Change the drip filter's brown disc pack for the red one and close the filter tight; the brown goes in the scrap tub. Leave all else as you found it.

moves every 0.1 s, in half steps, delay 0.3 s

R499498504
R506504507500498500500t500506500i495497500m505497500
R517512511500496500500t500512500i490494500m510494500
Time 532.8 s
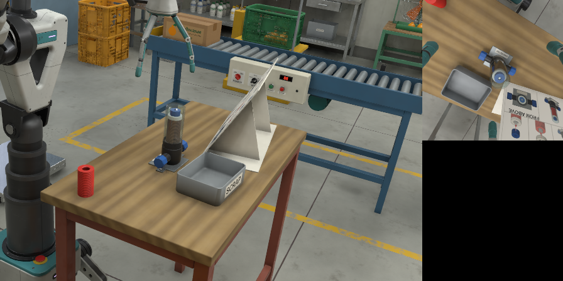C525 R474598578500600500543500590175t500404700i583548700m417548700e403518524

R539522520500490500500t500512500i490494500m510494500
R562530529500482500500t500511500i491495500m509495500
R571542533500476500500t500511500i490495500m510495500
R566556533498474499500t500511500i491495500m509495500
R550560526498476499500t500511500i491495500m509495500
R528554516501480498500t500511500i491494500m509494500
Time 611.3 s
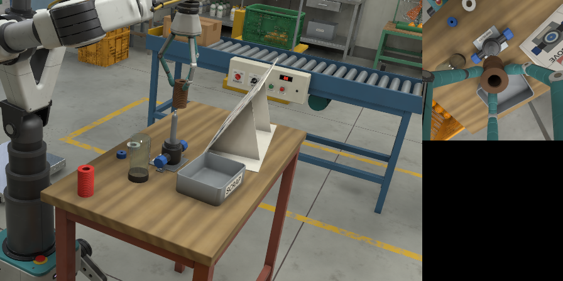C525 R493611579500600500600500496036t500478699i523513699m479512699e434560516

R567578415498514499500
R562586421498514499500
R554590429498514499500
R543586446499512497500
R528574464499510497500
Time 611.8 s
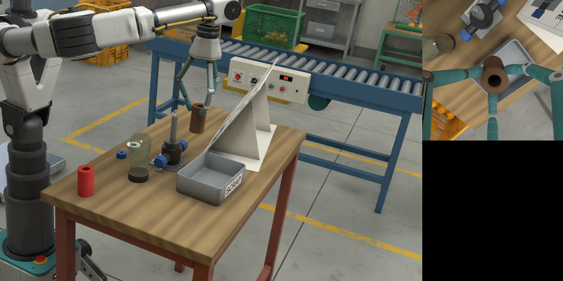C525 R508625560499600500599501486036t500478698i523513699m479512699e435568512

R515550484
R504526495498504499500
hold
hold
hold
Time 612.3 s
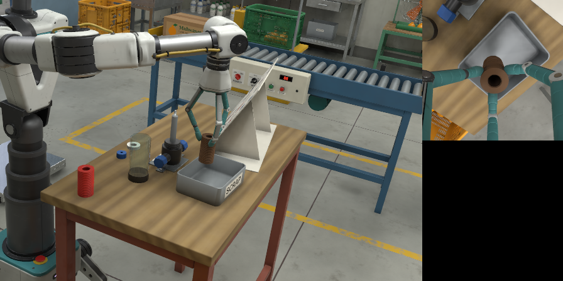C525 R514639552500600500598500479036t500478699i523513699m479512699e436576510

hold
R499514504
R499532504t500514496i478487492m521491493
R499554502
R499564502
R499568502i479488493
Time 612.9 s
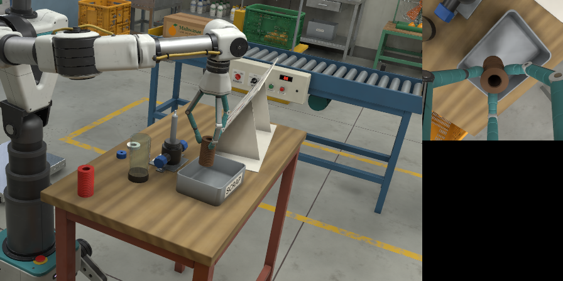C525 R514642552500600500598500479036t500478698i523513699m479513699e436577510

R499566504
R499554504
R499540504
R499520502
Rt500514497i478489493m520490493
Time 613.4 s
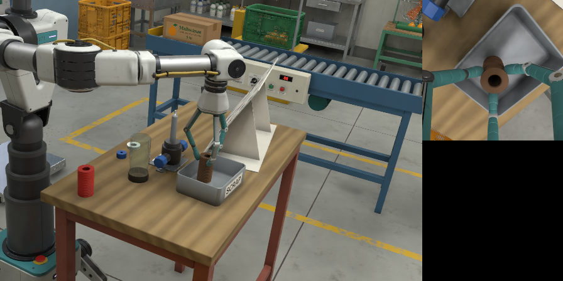C525 R514656552500600500598500479036t500478698i523513699m479513699e437584509

hold
hold
hold
R499498504500502500500t500510497i483491494m516492495
R499498504500504500500t500503499i494497498m505497498
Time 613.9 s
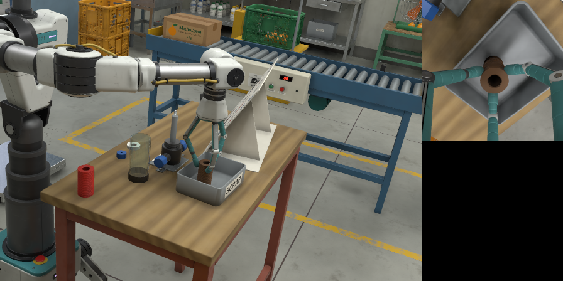C525 R514658552500600500598500479036t500478699i522514699m479513699e437585508

R499498504500506500500t500499500i501500500m499500500
R499494502500506500500t500499500i501501500m499501500
R499478502t500498500i502501500m499501500
R497456501t500498500i502501500m499501500
R486426499t500493500i504502500m496503500
R468406494t500491500i506503500m494504500
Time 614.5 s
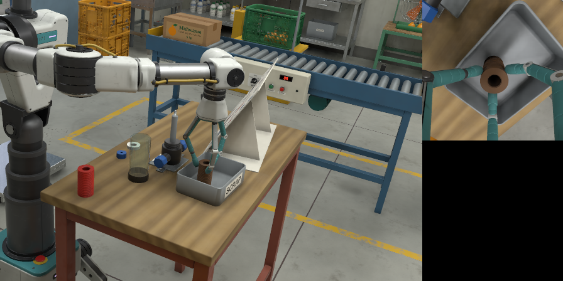C525 R514658552500600500597500476040t500476699i524515699m477514699e437585508

R439402486i504502500m495503500e457450457
R412410478t500496500e440450439
R387430470
R375448467m499500500
R367466466
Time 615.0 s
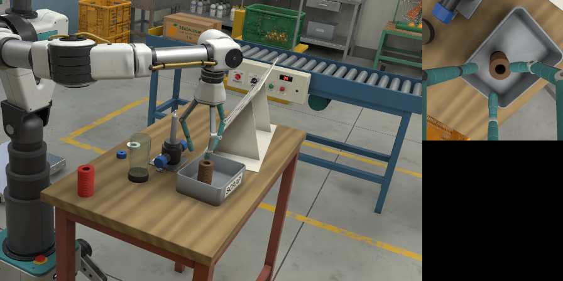C525 R509643550501600500597499475056t500466699i530518699m471518699e431576503

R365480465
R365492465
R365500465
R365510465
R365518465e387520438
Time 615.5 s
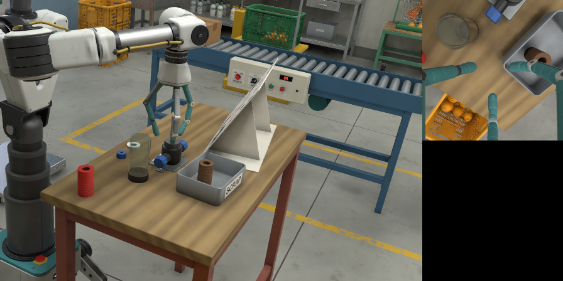C525 R482634543501600500597499475057t500465699i530518699m470518699e411573485

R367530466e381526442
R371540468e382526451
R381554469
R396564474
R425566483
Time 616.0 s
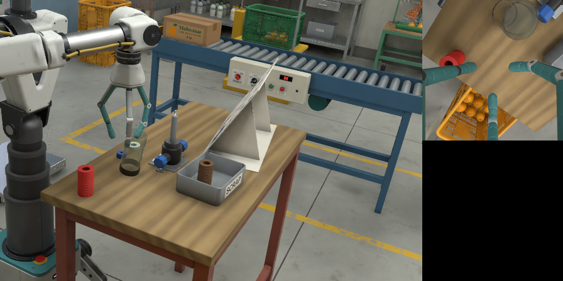C525 R455638534501600500597499475057t500465699i530518699m470518699e388577473

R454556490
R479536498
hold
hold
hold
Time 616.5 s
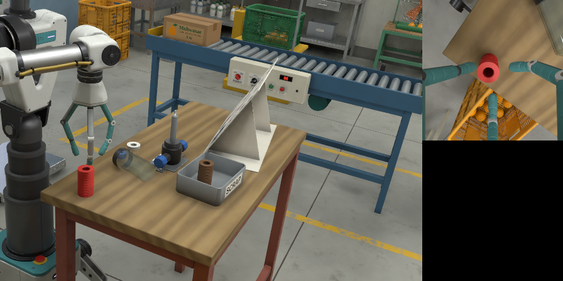C525 R437650529501600500597499475057t500465699i530518699m470518699e374583468

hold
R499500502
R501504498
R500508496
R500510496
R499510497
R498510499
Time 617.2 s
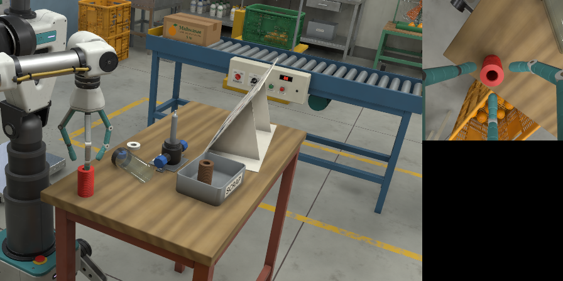C525 R437652529500600500597500475057t500465699i530518699m470518699e374584468

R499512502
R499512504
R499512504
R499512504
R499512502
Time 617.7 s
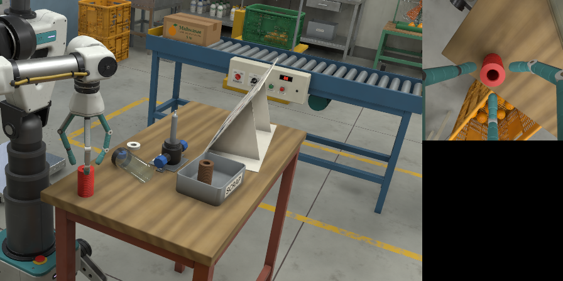C525 R437655528500600500597500475057t500465699i530518699m470518699e373586467

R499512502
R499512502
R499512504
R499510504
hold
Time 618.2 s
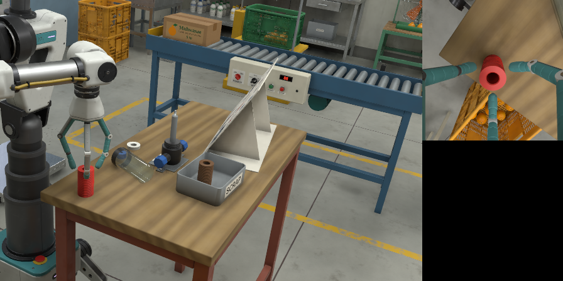C525 R437658528500600500597500475057t500465699i530518699m470518699e373587467

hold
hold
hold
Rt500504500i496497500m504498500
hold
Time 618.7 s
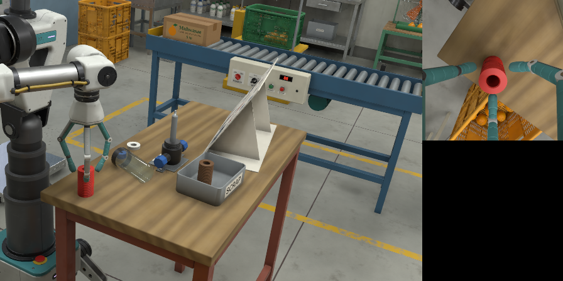C525 R437660528500600500597500475057t500465699i530518699m470518699e373588467

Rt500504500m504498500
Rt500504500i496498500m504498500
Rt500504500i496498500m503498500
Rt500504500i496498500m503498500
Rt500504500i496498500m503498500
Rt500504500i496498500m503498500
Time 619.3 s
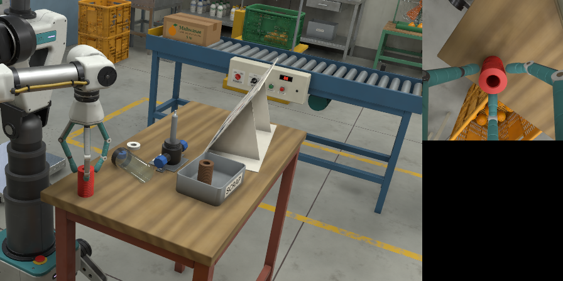C525 R437660528500600500597500475042t500473699i523514699m476514699e373588467

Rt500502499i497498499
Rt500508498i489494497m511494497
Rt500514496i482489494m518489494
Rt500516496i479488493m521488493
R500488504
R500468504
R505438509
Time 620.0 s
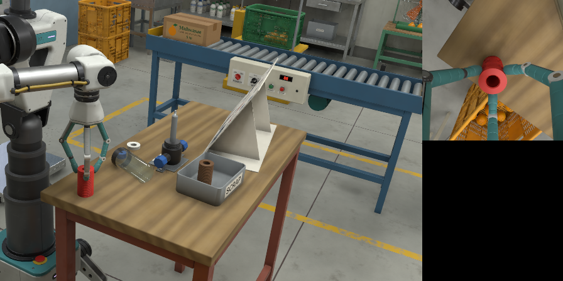C525 R437660528500600500597500475036t500476699i521512699m478513699e373588467

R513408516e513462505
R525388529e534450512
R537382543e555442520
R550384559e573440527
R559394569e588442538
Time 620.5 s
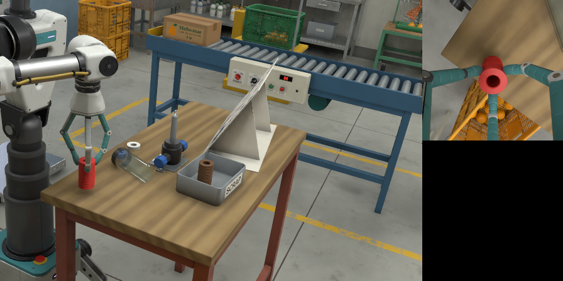C525 R438650529500600500597500475036t500476699i521512699m479513699e376582468

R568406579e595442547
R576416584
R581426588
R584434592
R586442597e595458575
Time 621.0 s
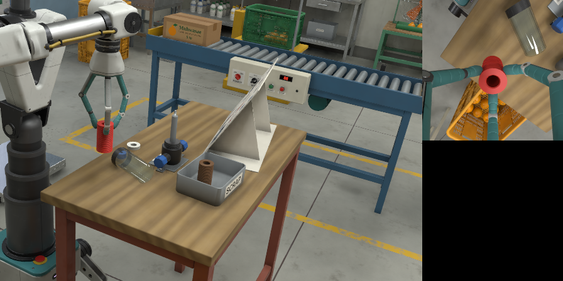C525 R449628542500600500597500475036t500476699i521512699m479513699e395569477

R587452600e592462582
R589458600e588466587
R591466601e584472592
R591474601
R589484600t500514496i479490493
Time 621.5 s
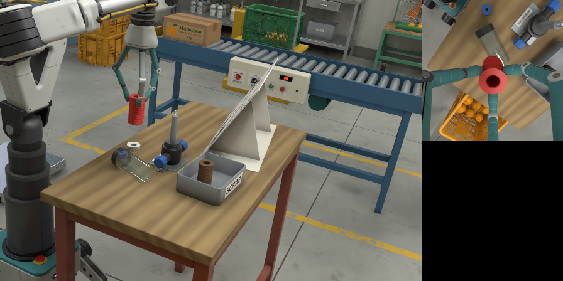C525 R469614563499600500597501475036t500476699i521512699m479513699e417560495

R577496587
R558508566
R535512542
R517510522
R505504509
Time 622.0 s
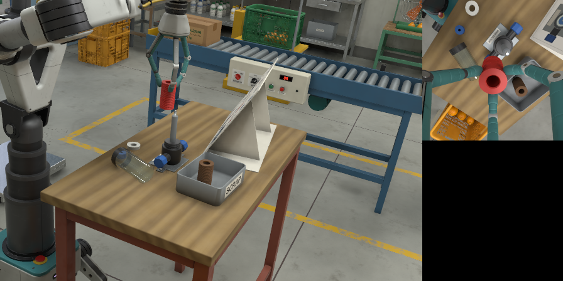C525 R486612581499600500597501475036t500476699i521513699m479513699e432557515

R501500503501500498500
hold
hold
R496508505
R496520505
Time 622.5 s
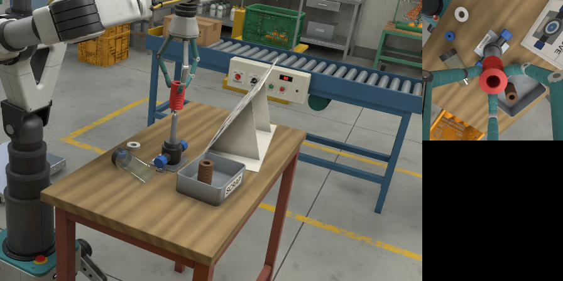C525 R489613584500600500597500475036t500476699i521513699m479513699e434558516

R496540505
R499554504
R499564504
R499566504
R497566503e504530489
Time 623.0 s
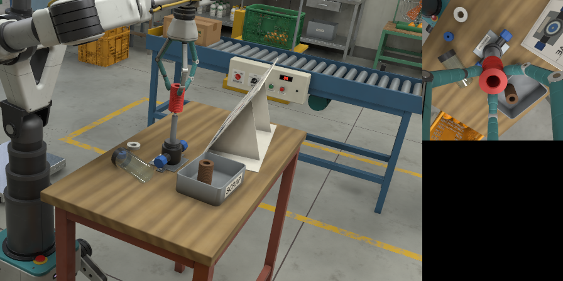C525 R489618584500600500597500475036t500476699i521513699m479513699e434560515

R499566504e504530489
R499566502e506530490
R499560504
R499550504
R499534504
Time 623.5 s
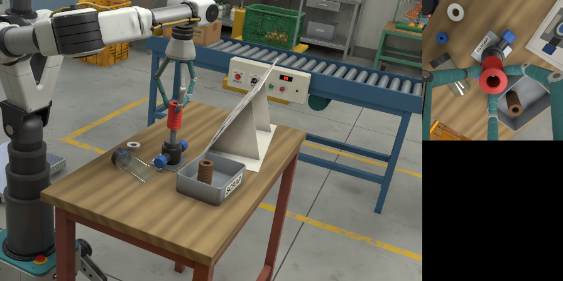C525 R489633584500600500597500475036t500476699i521513699m479513699e436567513

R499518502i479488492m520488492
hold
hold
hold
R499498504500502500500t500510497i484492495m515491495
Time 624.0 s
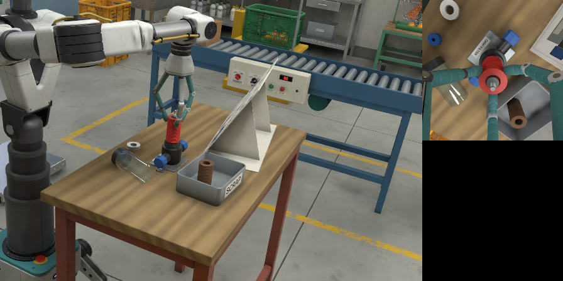C525 R489641584500600500597500475036t500476699i521513699m479513699e436571513

R499498504500504500500t500503499i495497499m505497499
R499498504500506500500t500499500i501500500m499500500
R499494504500506500500t500499500i501501500m499501500
R499478502t500499500i501501500m499501500
R499458502t500498500i501501500m499501500
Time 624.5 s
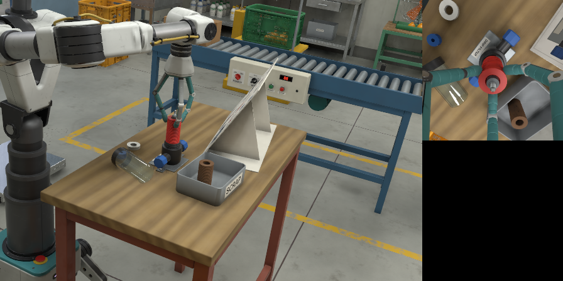C525 R489641584500600500596500473039t500474699i523513699m477513699e436571513

R499434504t500495500i505503500m496503500
R496420505t500493500i506503500m495503500
R484416513i505503500m495502500
R466426525
R440462543t500499501e491470505
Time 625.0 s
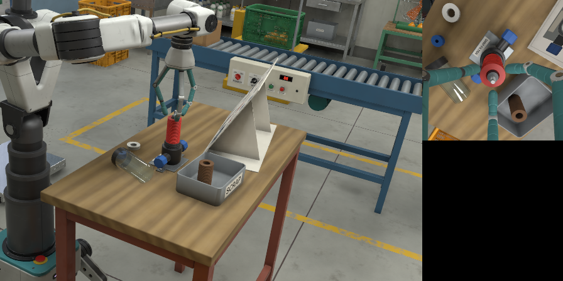C525 R489630584500600500596500472052t500468699i528516699m472517699e435566513

R417502557
R406544563
R407572564
R414594558
R425606554
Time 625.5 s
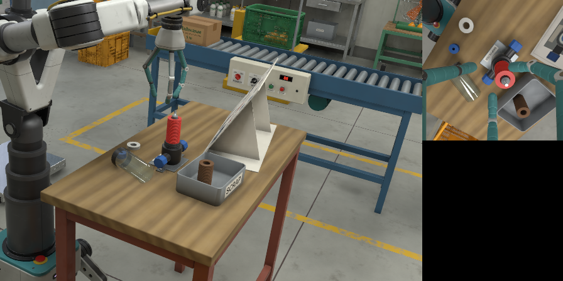C525 R476626592501600500596499472055t500466700i530517699m470517699e434561515

R434614547e522544511
R444620538e523554512
R458622529e523556513
R470618520
R481598514
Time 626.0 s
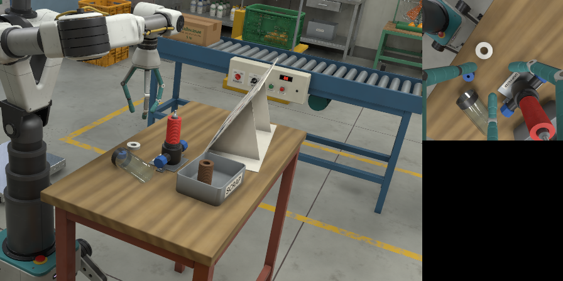C525 R461648603500600500596500472055t500466700i530517699m470517699e439569517

R490572509
R497540503
hold
hold
hold
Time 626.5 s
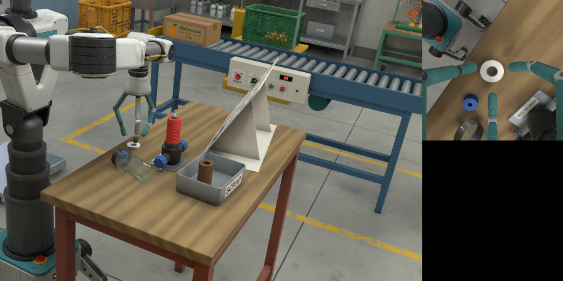C525 R457667605500600500596500472055t500466700i530517699m470517699e442579519

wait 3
R499502502
R499508502
R497510501
R497512501
R497512501
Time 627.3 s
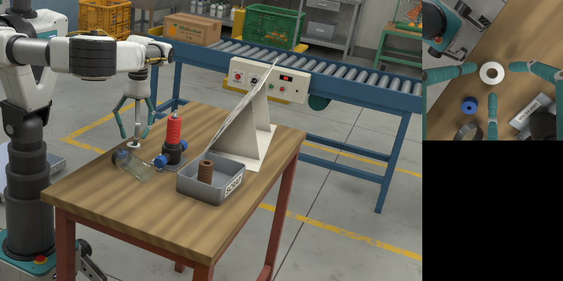C525 R457669605500600500596500472055t500466700i530517699m470517699e442580519

R499512502
R499510502
R499510504
R499512504
R499512504
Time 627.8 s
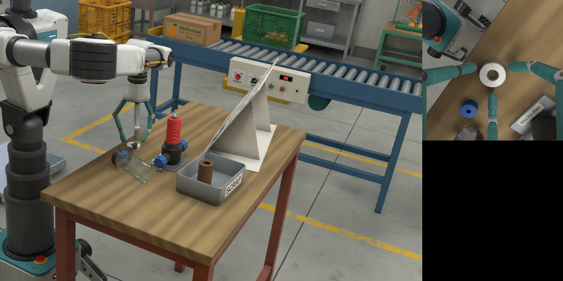C525 R457671605500600500596500472055t500466700i530517699m470517699e442581519

hold
hold
hold
hold
Rt500506500i496497500m504498500
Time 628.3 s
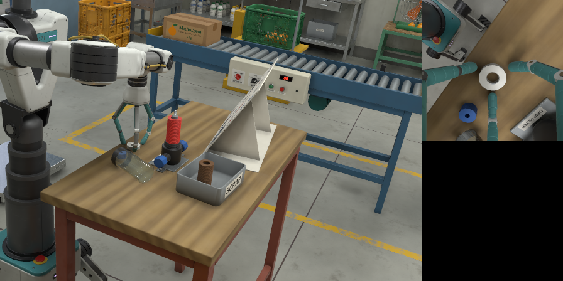C525 R457673605500600500596500472055t500466700i530517699m470517699e442582519

hold
Rt500506500i496498500m504498500
Rt500506500i496498500m504498500
Rt500506500i496498500m504498500
Rt500506500i496498500m504498500
Rt500501500i499500500m500499500
Rt500506498i493496498m507495498
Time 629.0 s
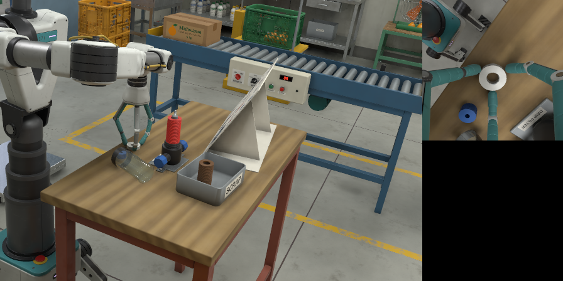C525 R457673605500600500596500472041t500475700i524514699m476514699e442583519

Rt500511496i486491496m514492496
Rt500515495i482489494m518489494
R499490502t500513496
R499474502
R502446501i483489494
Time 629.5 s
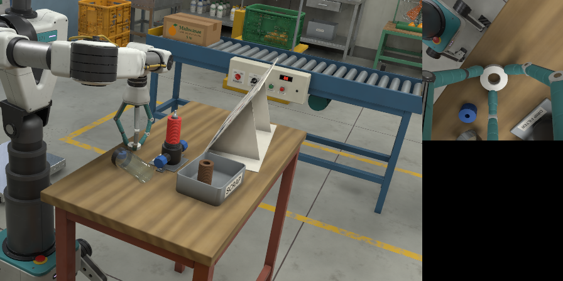C525 R457673605500600500596500472036t500478699i522513699m477514699e442582519

R504418500
R510394496
R517382490e479440487
R528380483e477438487
R538382476
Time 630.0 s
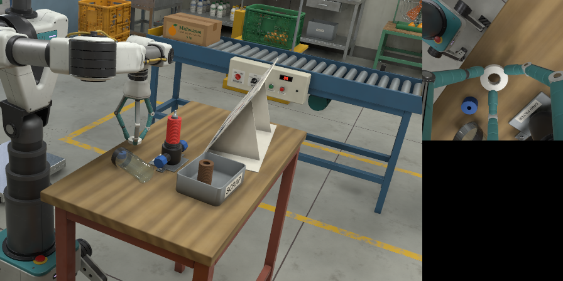C525 R458664604500600500596500472036t500478699i522513699m477514699e441577518

R549388470
R560394464
R571404457
R580418450m518490494
R587434444
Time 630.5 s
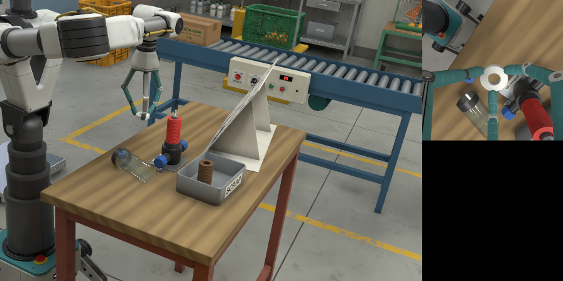C525 R465640600500600500596500472036t500478699i522513699m477514699e436565515

R590454441
R581476448e501498503
R560500464
R537512478
hold
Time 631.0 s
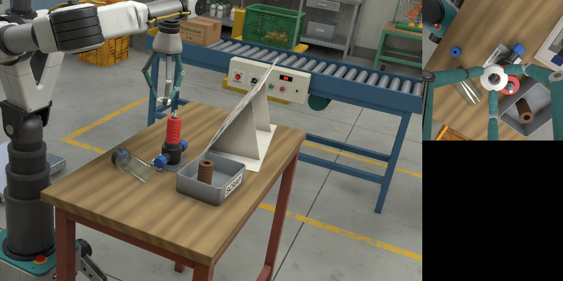C525 R482626588500600501596501472036t500478699i522513699m478514699e434563514

hold
hold
hold
R496506505
R493516506
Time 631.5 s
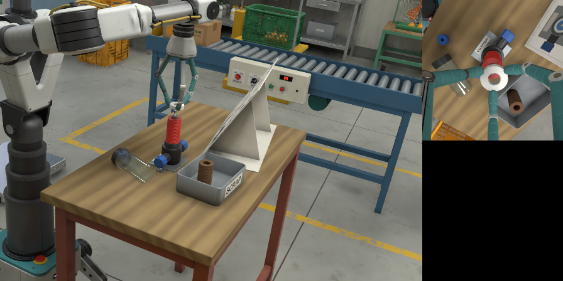C525 R489627584500600500596500472036t500478699i522513699m478514699e435564514

R493532506
R496540505
R499538504
R499530502
Rt500512497i482490494
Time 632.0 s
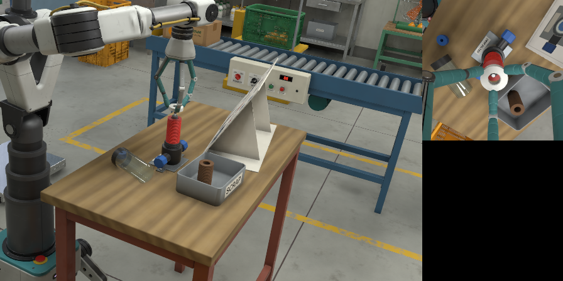C525 R488631585500600500596500472036t500478699i522513699m478514699e435566513

hold
R499502504
R499500504
hold
hold
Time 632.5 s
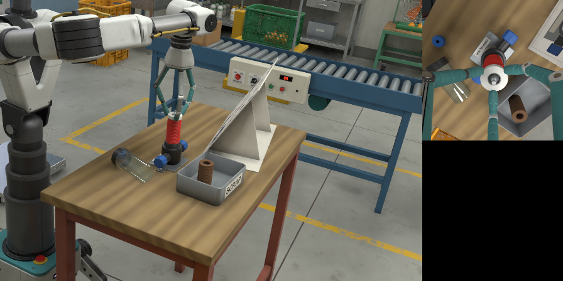C525 R488635585500600500596500472036t500478699i522513699m478514699e436568513

R499498502500502500500t500506499i491495498m509495498
R499498502500504500500t500501500i500500501m500500501
R499498502500506500500t500499500i501501500m499501500
R499498502500506500500t500499500i501501500m499501500
R499496504500506500500t500498499i501501499m498501499
R499490504500506500500t500497500i502501500
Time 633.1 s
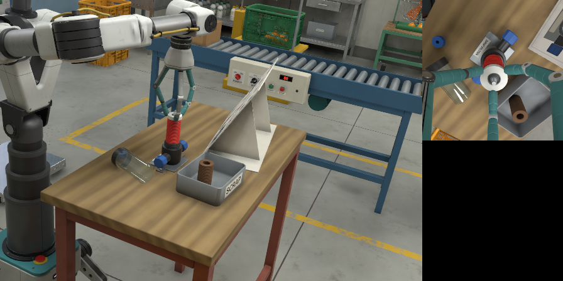C525 R488635585500600500596500471038t500477700i523514700m477514700e436568513

R499476504t500491500i506503500m494503500
R497460503i505502500m495502500
R490438503t500494500m497501500
R475428503
R447446504
